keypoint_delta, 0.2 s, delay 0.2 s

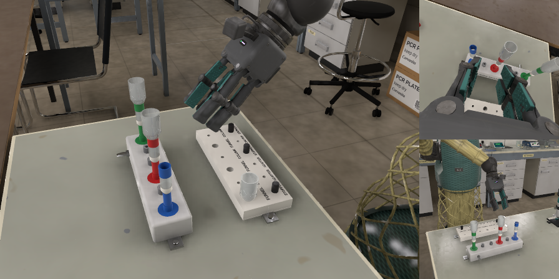R -3 297 521, -64 73 -22, -33 -1 94, 41. Camera 497, 0 57 82, 100 -1 0

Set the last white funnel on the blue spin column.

R562568478500499499500499499
